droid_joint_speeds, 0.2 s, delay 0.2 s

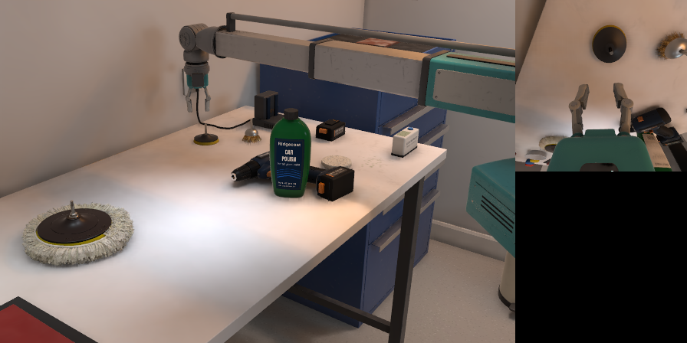R joints -41 249 279 0 -90 41, 809 662 912, 0 0 -100, 0 -100 0, 36. Torso joints 608. Camera -761 725 1388, 91 -13 -39, -14 -99 0

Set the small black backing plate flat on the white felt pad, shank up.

[0.04, 0.007, 0.006, 0.02, -0.01, -0.04, 0.49, 0.000]
